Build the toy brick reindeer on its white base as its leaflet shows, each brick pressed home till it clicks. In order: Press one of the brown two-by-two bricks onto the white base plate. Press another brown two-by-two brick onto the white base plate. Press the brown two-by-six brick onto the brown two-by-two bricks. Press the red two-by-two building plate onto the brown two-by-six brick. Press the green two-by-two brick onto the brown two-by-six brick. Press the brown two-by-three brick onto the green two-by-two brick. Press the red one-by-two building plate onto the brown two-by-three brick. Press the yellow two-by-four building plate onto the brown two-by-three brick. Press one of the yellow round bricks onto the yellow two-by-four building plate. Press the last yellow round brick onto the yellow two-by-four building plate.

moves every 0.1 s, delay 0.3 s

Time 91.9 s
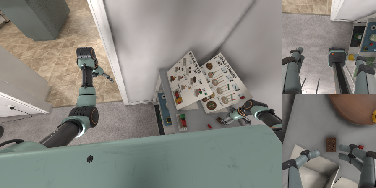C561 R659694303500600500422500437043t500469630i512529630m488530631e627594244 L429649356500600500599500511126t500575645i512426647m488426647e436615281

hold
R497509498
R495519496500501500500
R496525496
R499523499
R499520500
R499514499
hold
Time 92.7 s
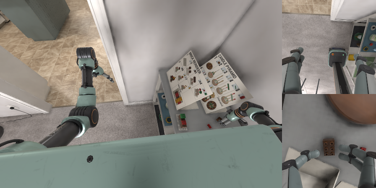C561 R658702302499600500421500438043t500469630i512529630m488530631e622601247 L429649356500600500599500511126t500575645i512426647m488426647e436615281

R500502499
hold
hold
Rt500505500i500496500m500496500
Rt500513500i500488500m500488500
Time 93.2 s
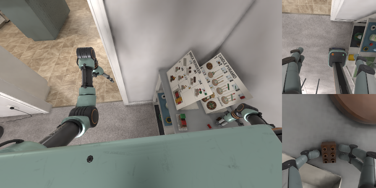C561 R658706302500600500421500438043t500469630i512529630m488530631e620604249 L429649356500600500599500511126t500575645i512426647m488426647e436615281

Ri500488500m500488500
Rt500509500i500488500m500488500
Rt500497498i500499499m500498499
Rt500503495i500495496m500494496
Rt500510492i500491494m500491494
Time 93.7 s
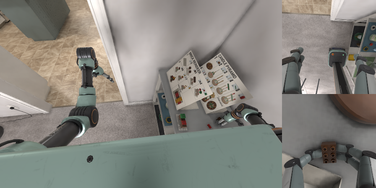C561 R658706302500600500421500438027t500478631i512522632m488522632e620604249 L429649356500600500599500511126t500575645i512426647m488426647e436615281

Rt500513493i500490495m500491495
Rt500515494i500488496m500489496
R499497499t500514494
R499492499500502500500
R496488499500507500500i500488495m500488495
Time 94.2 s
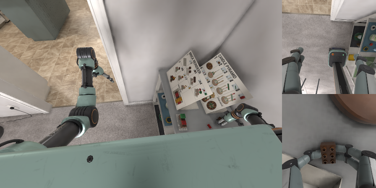C561 R658706302500600500421500438026t500477628i512520630m488520630e619604249 L429649356500600500599500511126t500575645i512426647m488426647e436615281

R491486500500514500500
R485488500500522500500
R482489501500529500500
R479491501500533500500
R478491502500535500500
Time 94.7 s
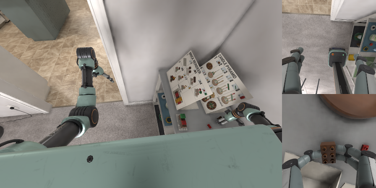C561 R655701302500600500411500454026t500477629i512520630m488520630e623599244 L429649356500600500599500511126t500575645i512426647m488426647e436615281

R477492501500535501500
R477492501500535501500
R477494501500534501500
R477494502500534500500
R476494501500535500500
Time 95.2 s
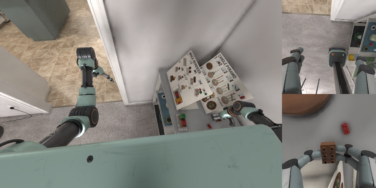C561 R644696303500600500401500512026t500477629i512520630m488520630e627594239 L429649356500600500599500511126t500575645i512426647m488426647e436615281

R475494501500534500500
R474494501500535501500
R475494502500535501500
R475494502500534500500
R475495501500534500500
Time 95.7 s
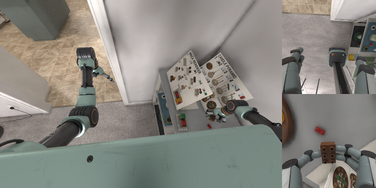C561 R632693304500600500425500566026t500477629i512520630m488520630e628592237 L429649356500600500599500511126t500575645i512426647m488426647e436615281

R474495501500535500500
R475495501500535500500
R475495502500535500500
R474495502500535501500
R474495502500534501500
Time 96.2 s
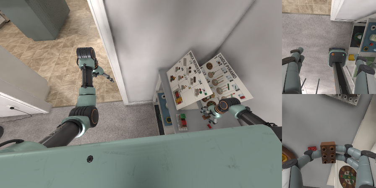C561 R619690306500600500476500597026t500477629i512520630m488520630e626594236 L429649356500600500599500511126t500575645i512426647m488426647e436615281

R474496502500535500500
R475496501500534500500
R474496501500535500500
R475496502500534500500
R475497502500534500500
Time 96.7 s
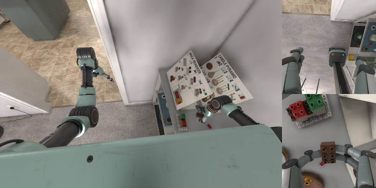C561 R606687307500600500537500593026t500477629i512520630m488520630e622600234 L429649356500600500599500511126t500575645i512426647m488426647e436615281

R474497501500535500500
R474497501500535500500
R475498501500534500500
R475499502500534500500
R477500501500532500500
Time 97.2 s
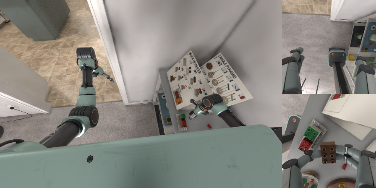C561 R593685308500600500583500555026t500477629i512520630m488520630e613610233 L429649356500600500599500511126t500575645i512426647m488426647e436615281

R480502501500527500500
R484506501500520500500
R488509500500513500500
R493507500
R497503499500502500500
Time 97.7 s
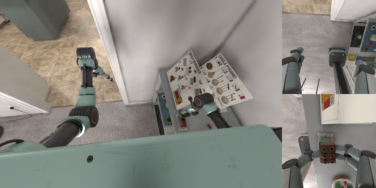C561 R582685309500600500600500507026t500477629i512520630m488520630e602619232 L429649356500600500599500511126t500575645i512426647m488426647e436615281

hold
hold
hold
hold
hold
R500502500
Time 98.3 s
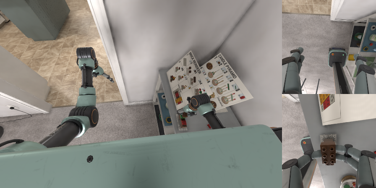C561 R581687309500600500600500502026t500477629i512520630m488520630e599621232 L429649356500600500599500511126t500575645i512426647m488426647e436615281

R500504501
R500506501501500499500
R499506500
R499505499
R500504499
R500506499t500513495i500487494m500488494
R500508499
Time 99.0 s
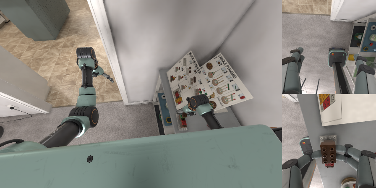C561 R581689310501600500600499502026t500477629i512520630m488520630e597622232 L429649356500600500599500511126t500575645i512426647m488426647e436615281

R500510499
R500511499
hold
Rt500514493i500488495m500488496
hold
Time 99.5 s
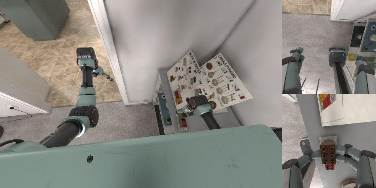C561 R581691310501600501600499502026t500477629i512520630m488520629e596623233 L429649357500600500599500511126t500575645i512426647m488426647e437615281

hold
R500502499
R500497499501500500500
R500497499505500500500
R500498499509500500500
R499501499507500500500
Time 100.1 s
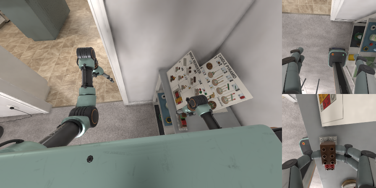C561 R581690310501600501600499502026t500477629i512519630m488520629e596623232 L429649356500600500599500511126t500575645i512426647m488426647e436615281

R500504499
R500507500501500500500
R500507500
hold
hold
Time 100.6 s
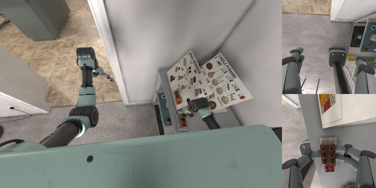C561 R581691310501600509600499502026t500477629i512519630m488520629e598621228 L429649357500600500599500511126t500575645i512426647m488426647e437615281

R500503499
R500500499t500511496i500491496m500491497
R500500499t500504499i500497499m500497499
R500500499t500499500i500501500m500501500
Rt500498500i500502500m500502500
Rt500497500i500503500m500503500
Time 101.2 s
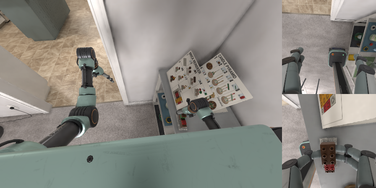C561 R581691310501600509600499502026t500476629i512520630m488519629e597621228 L429649356500600500599500511126t500575645i512426647m488426647e436615281

Rt500496500i500504500m500504500
Rt500495501i500506500m500506501
Rt500498500
hold
hold
hold
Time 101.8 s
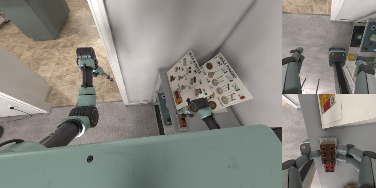C561 R581691310501600510600499502038t500471629i512526631m488526630e597621228 L429649356500600500599500511126t500575645i512426647m488426647e436615281

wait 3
R500496499
R500491499
R500486499
R501483498
R510481495499497500500
R523485491499494500500
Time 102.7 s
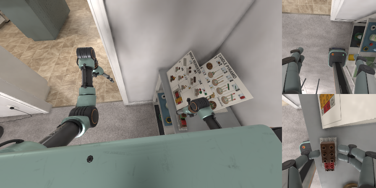C561 R581688310501600510600499502040t500471629i512528631m488528630e600620228 L429649356500600500599500511126t500575645i512426647m488426647e436615281

R539494486498491500500
R552502482497489499500t500499501i500501500m500501500
R558508480497488499500
R560510478497488500500
R559512478497488500500
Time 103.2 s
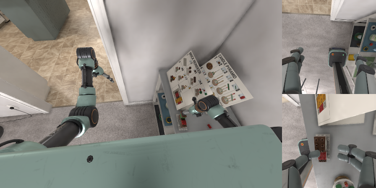C561 R592681306501600508599499511040t500471629i512528631m488528630e622600230 L429649356500600500599500511126t500575645i512426647m488426647e436615281

R558514480497488500500
R552516482497489500500
R545517484498491500500
R533519487499494500500
R521519492499496500500
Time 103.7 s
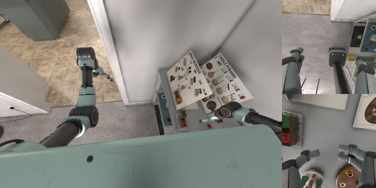C561 R622687296500600502595499532042t500470630i512529631m488528630e636573239 L429649356500600500599500511126t500575645i512426647m488426647e436615281

R508514495
R502506498
hold
hold
hold
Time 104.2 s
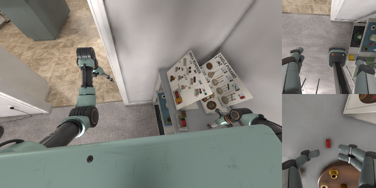C561 R634695292499600500592501540042t500470630i512529631m488528630e632582235 L429649356500600500599500511126t500575645i512426647m488426647e436615281

hold
hold
R499510499t500506500i500495500m500495500
R499519499
R498525499500501500500i500495500m500495500
R499523499t500503500i500496500m500496500
